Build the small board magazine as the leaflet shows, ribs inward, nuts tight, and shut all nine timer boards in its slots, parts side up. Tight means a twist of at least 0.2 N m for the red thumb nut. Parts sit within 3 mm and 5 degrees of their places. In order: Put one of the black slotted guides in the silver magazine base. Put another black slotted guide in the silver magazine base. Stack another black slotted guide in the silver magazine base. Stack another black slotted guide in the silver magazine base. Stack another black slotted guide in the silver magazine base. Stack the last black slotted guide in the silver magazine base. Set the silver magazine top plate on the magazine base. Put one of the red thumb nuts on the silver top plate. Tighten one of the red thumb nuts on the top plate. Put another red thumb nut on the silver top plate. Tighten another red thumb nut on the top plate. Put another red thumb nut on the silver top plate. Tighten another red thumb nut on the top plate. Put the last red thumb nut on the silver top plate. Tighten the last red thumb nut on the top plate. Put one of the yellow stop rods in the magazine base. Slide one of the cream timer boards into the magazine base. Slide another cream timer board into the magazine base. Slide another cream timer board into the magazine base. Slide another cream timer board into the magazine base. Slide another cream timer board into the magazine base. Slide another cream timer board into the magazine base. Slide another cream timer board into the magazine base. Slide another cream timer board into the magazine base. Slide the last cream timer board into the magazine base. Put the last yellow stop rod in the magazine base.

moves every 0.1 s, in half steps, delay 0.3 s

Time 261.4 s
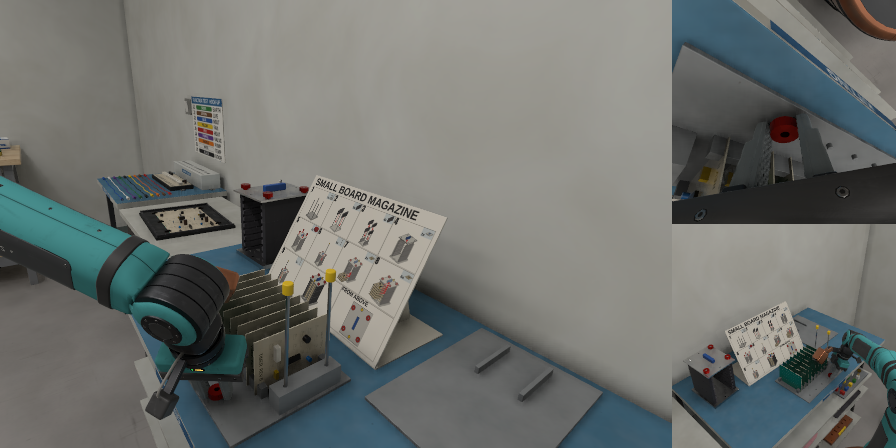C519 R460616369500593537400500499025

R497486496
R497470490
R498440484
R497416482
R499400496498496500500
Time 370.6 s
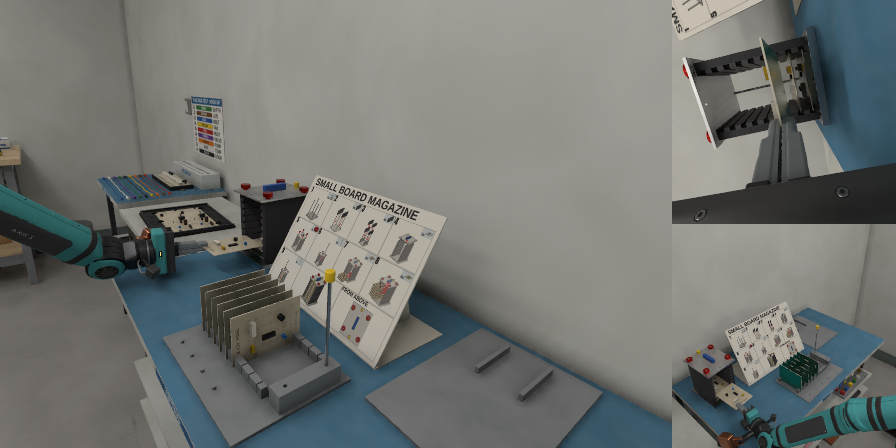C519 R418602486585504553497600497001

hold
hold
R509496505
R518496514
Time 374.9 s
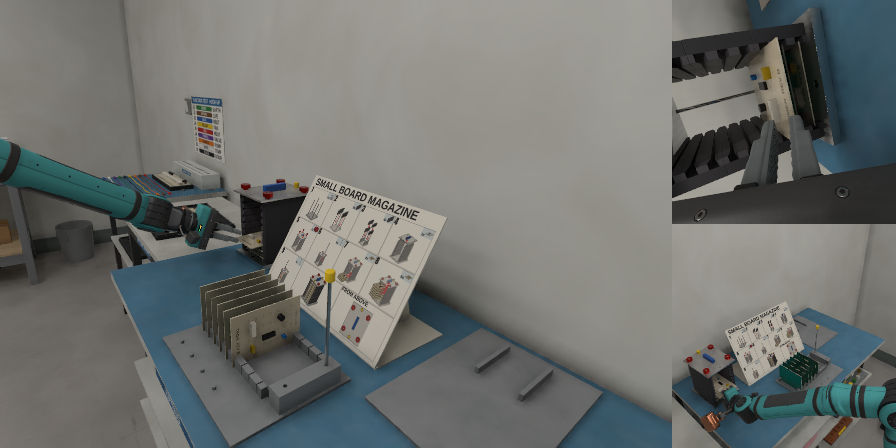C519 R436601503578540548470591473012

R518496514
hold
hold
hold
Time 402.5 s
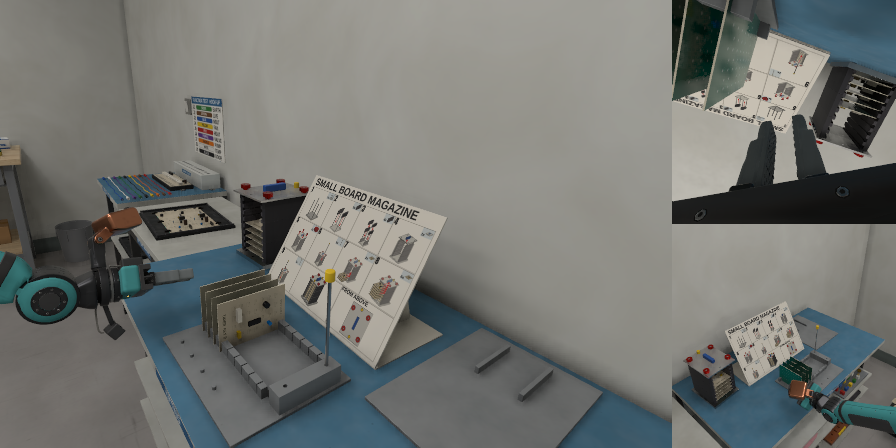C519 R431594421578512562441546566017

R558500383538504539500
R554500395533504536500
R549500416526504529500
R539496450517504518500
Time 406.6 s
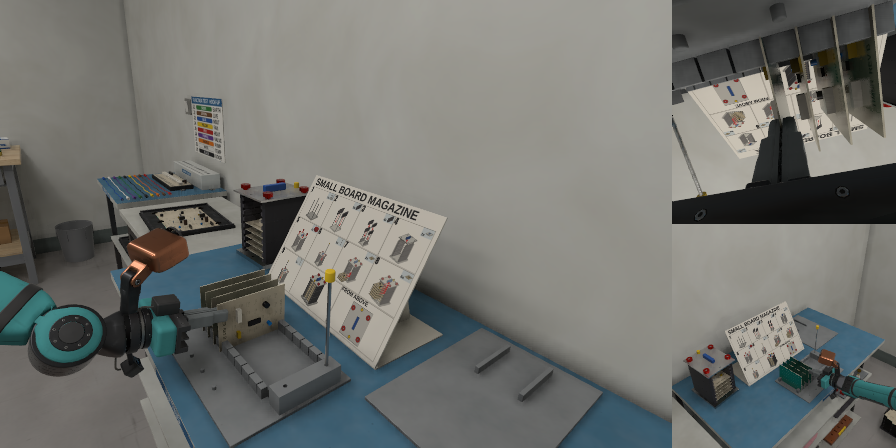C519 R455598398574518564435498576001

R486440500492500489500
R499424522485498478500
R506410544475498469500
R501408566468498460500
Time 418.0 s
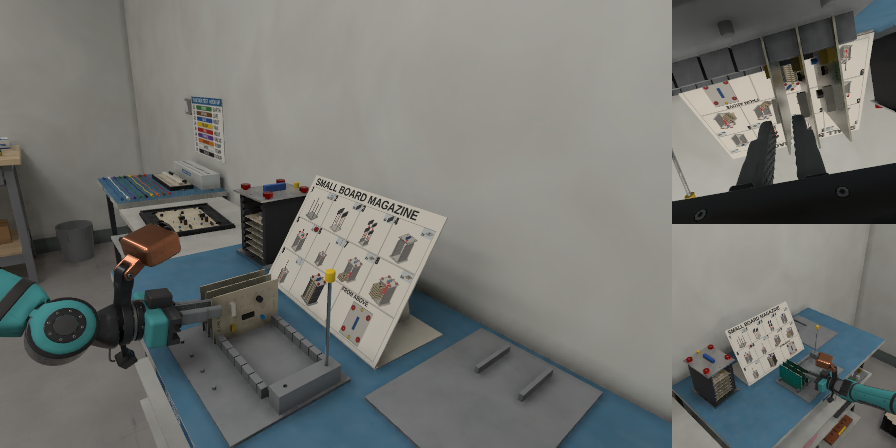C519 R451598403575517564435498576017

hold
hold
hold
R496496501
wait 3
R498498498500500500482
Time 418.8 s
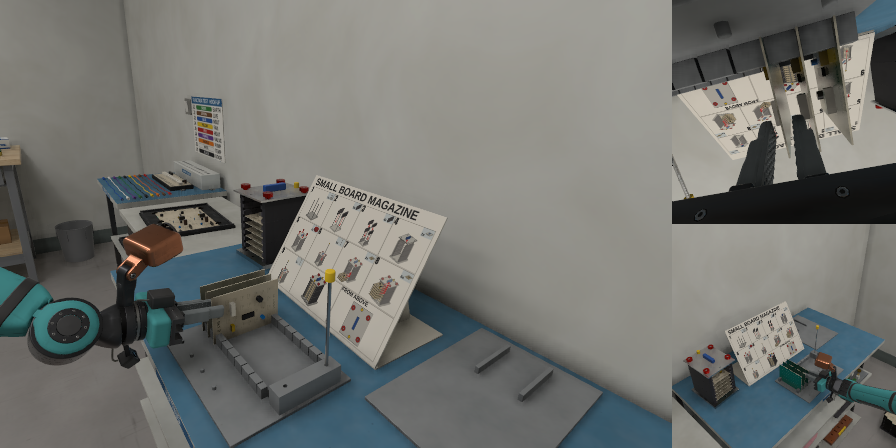C519 R451598404575517564435498576017

hold
hold
hold
hold
hold
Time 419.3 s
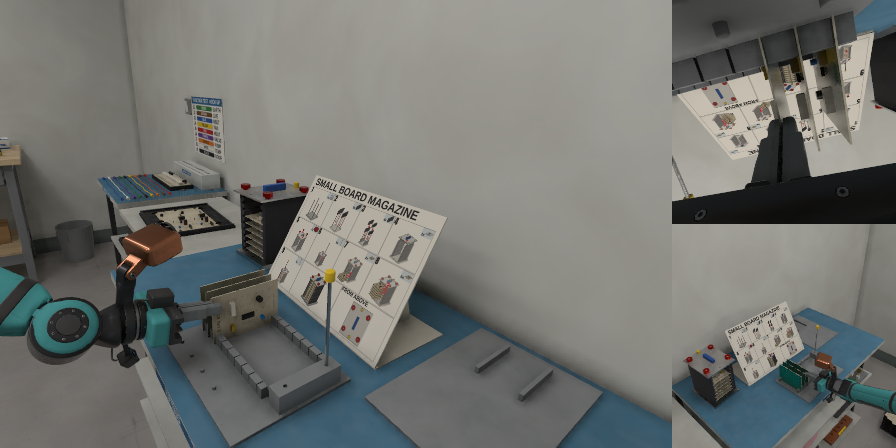C519 R451598404575517564435498576001

R493488495
R488476490
R482462484
R477452483
R478448487497500496500
R483442496495500491500
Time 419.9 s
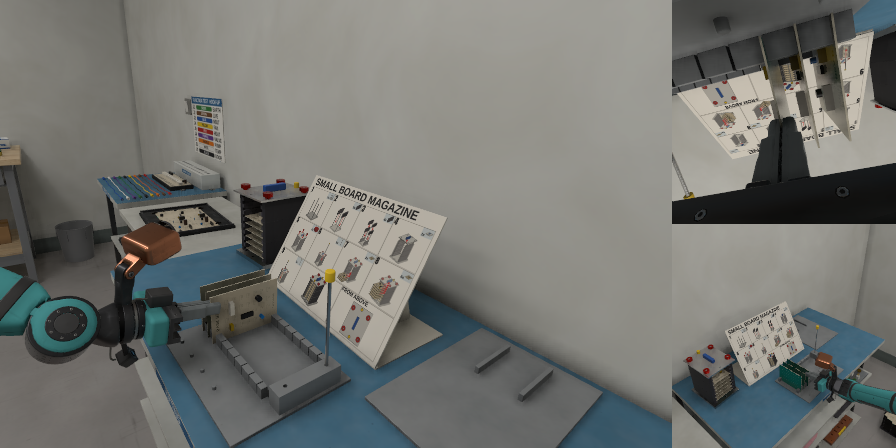C519 R450596403575517564435498576001

R496432517485498482500
R507418535478498471500
R506412558468498462500
R496414573464498457500
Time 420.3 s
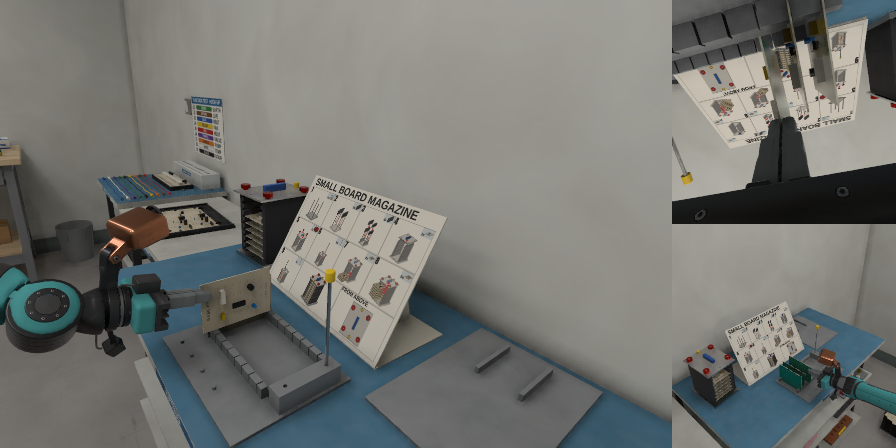C519 R447588401575517564435501576001

R476434586464498457500
R460456591464498461500
R450474592467498464500
R446484591467498466500
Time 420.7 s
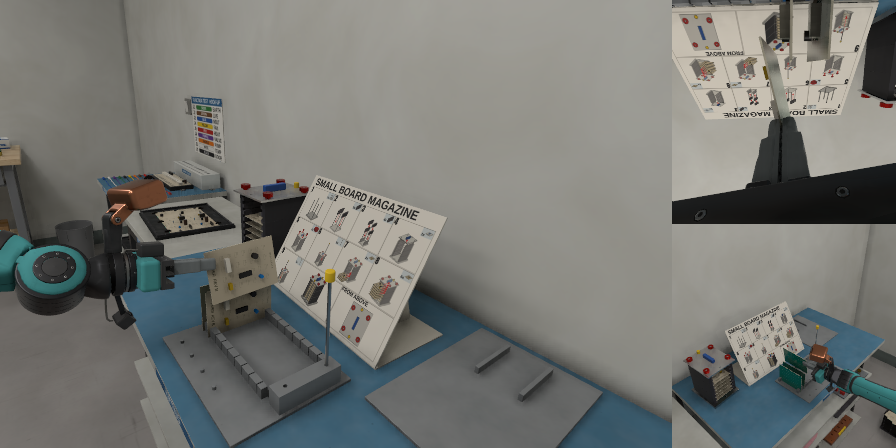C519 R448575411578512562438528573001

R446490589467498466500
R444492587467500468500
R444492589467500468500
R444492589467500468500
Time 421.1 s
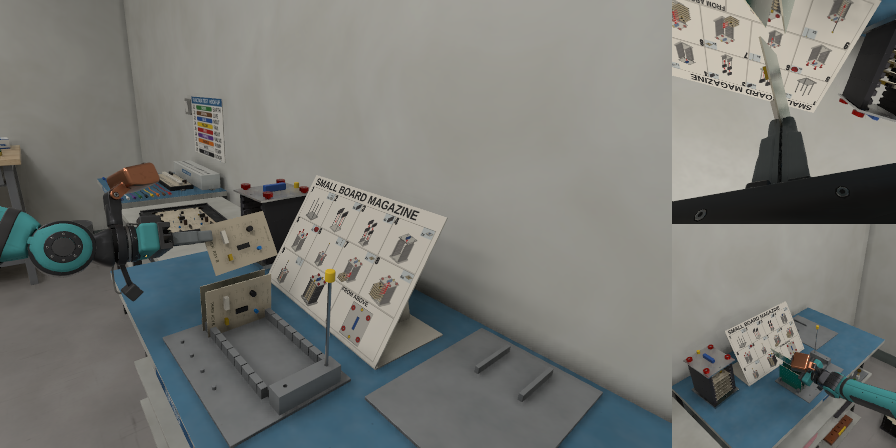C519 R441570426579508560446554564001

R443494595465500467500
R440496602461502465500
R437504610456502464500
R436520620452504462500
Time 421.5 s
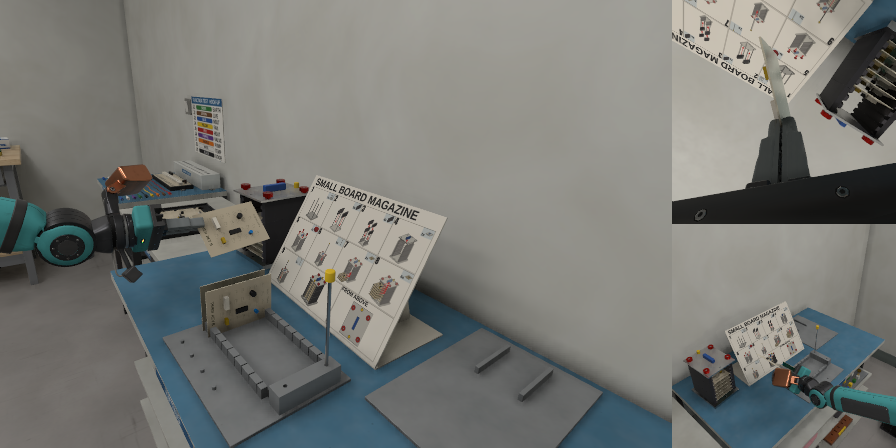C519 R432569441581505559458574552001

R441536626450504461500
R449554624448504461500
R456560615452504464500
R465556596459502469500
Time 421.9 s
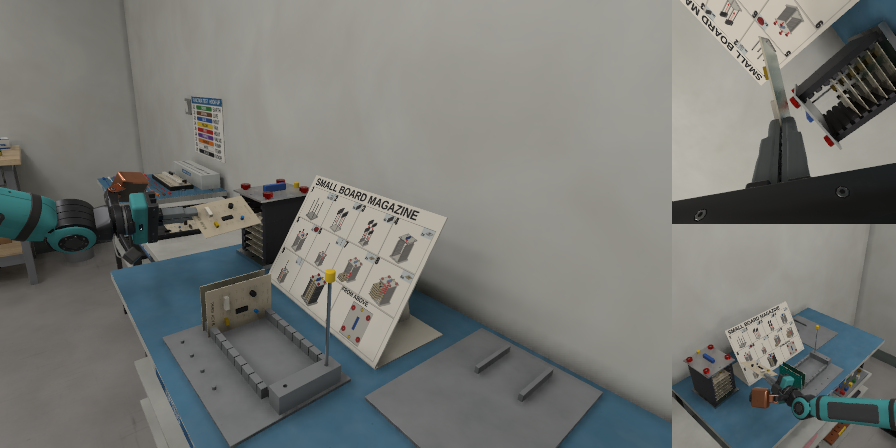C519 R422571460583502556476592532001

R476544574469502478500
R491526552480500487500
R503512532491500493500
R507502517
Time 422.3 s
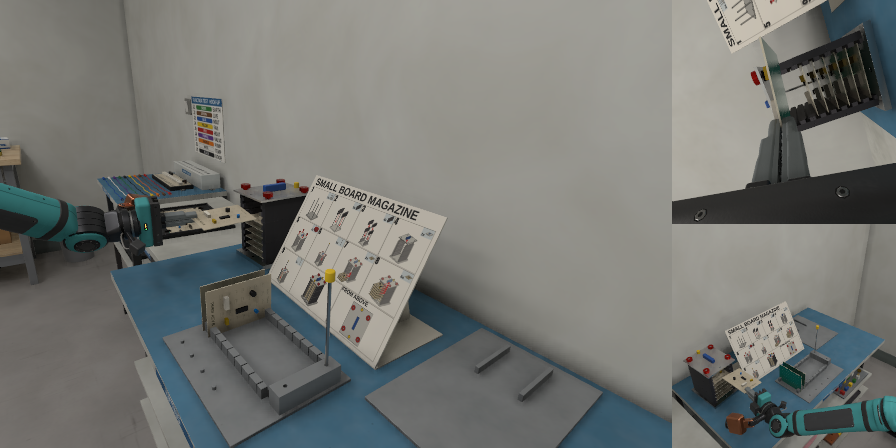C519 R415580478584500554496600507001

hold
hold
hold
hold
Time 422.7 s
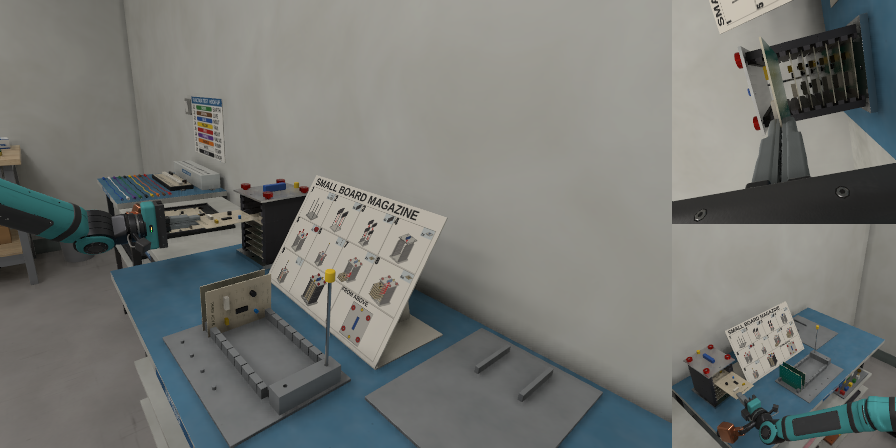C519 R415583484585500553500600500001

hold
hold
R501498496
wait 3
R498496498
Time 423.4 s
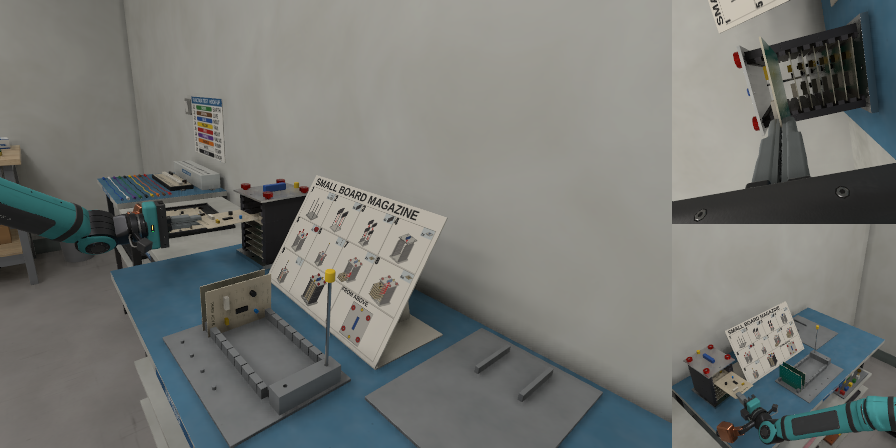C519 R415583484584500554500600500001

R500496500
R503496504
R507496507
R509498509
R511498508500502498500
R511496508
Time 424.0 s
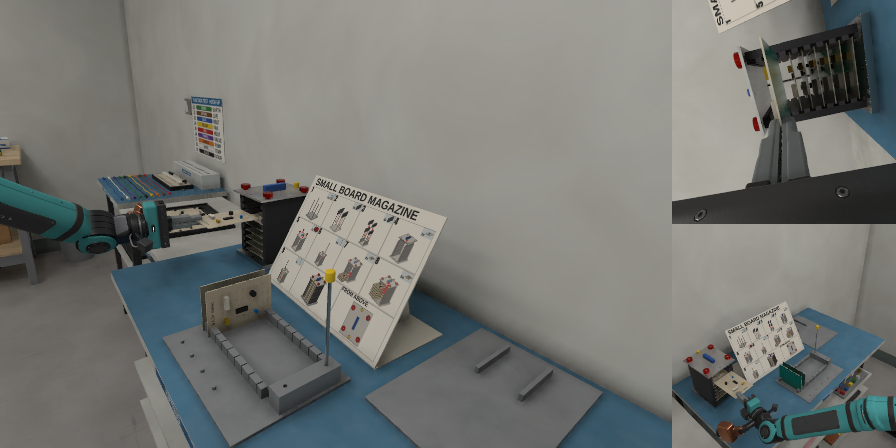C519 R416583485584500554500600500001

R509496509
R509496507500500500500
R507498505
hold
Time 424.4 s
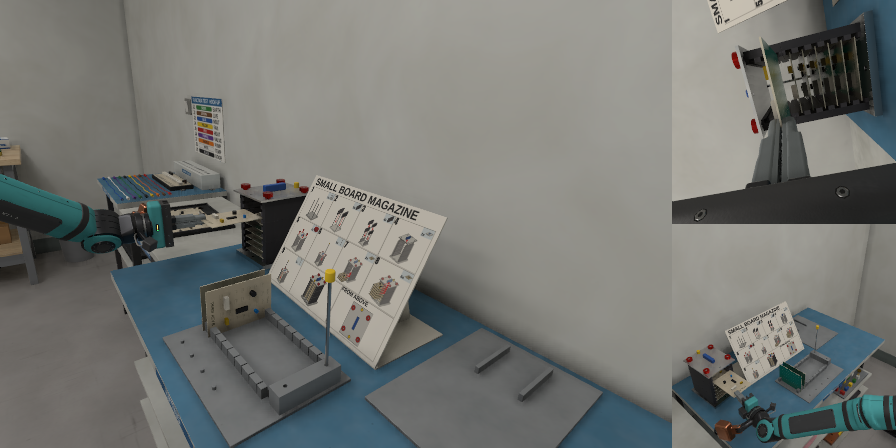C519 R418583486585500553500600500001

hold
hold
R509496507
R523496519
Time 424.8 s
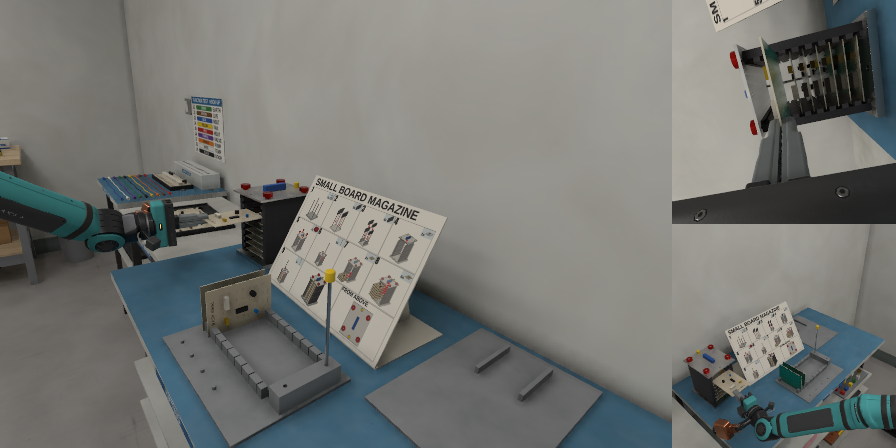C519 R419583487585500553500600500001

R544498538
R560498554
R574498564
R579496570
R579496570
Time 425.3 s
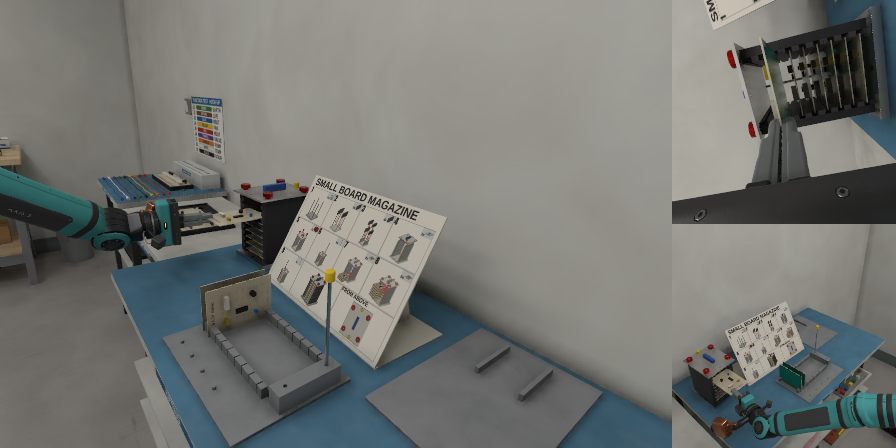C519 R423583491585500553500600500001

R576496566
R564496553
R548496540
R527496522
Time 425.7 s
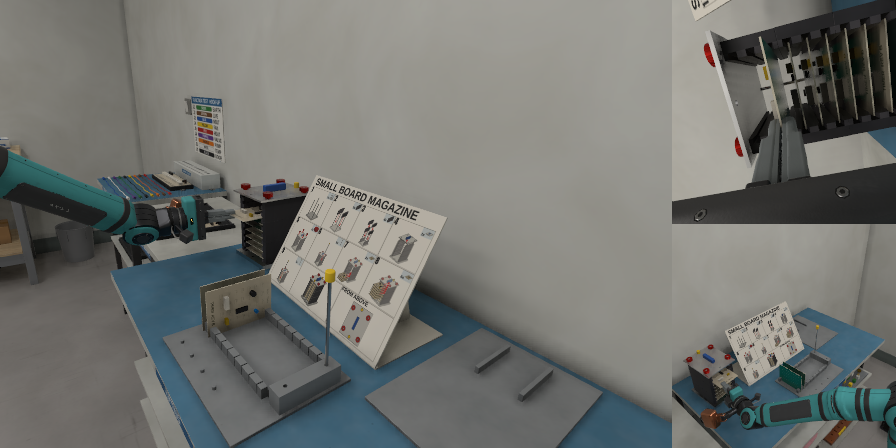C519 R436583503585500553500600500001

hold
hold
hold
hold
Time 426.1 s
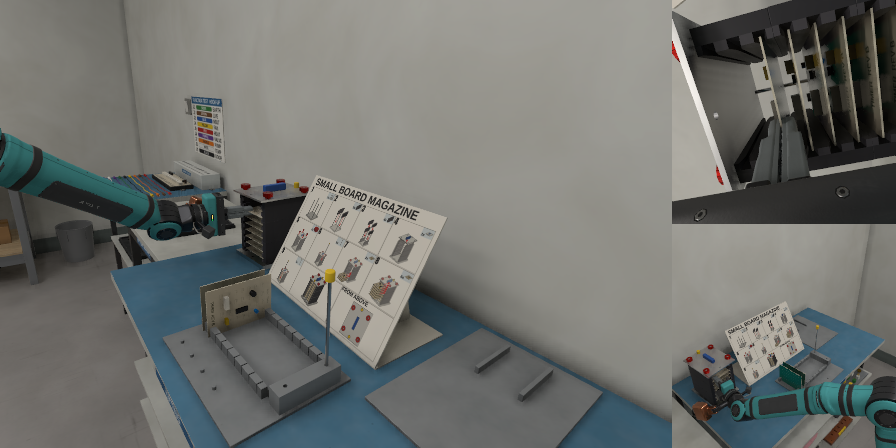C519 R444583510585500553500600500001

R499498496500502500514
R499498496500502500512
hold
R500496498
hold
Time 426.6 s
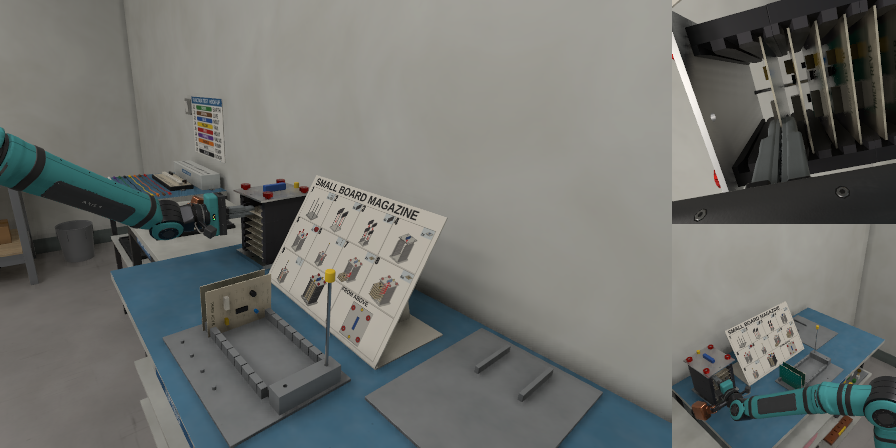C519 R444583510585500553500600500012

R500494498
R500494498
hold
hold
R500496498
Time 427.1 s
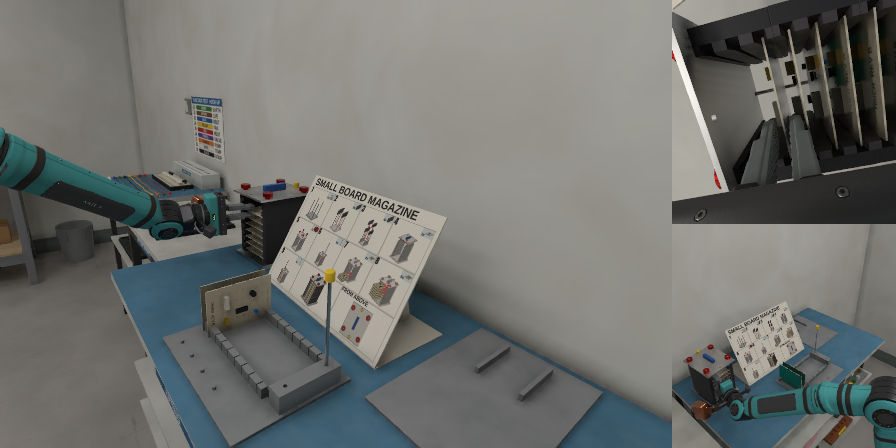C519 R444583510585500553500600500012

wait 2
R490496489
R479498479
R456496460
R437498440502498500500
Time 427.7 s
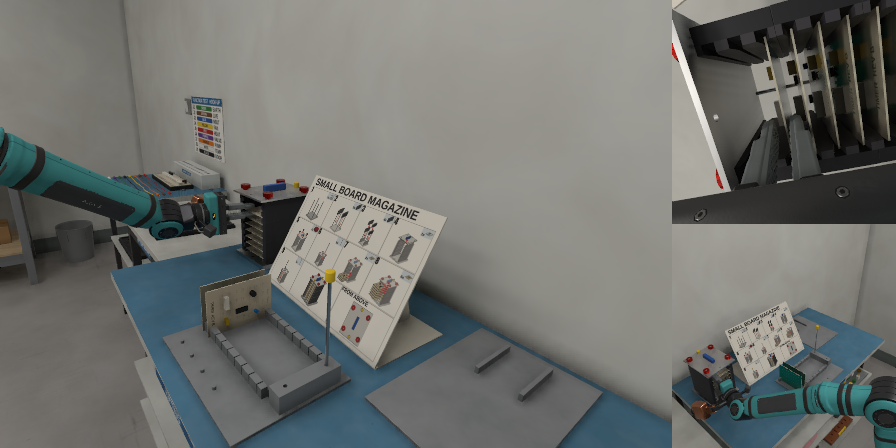C519 R444582510585500553500600500012

R423500416507498505500
R420504394514498510500
R438510376527498522500
R458516363539496533505
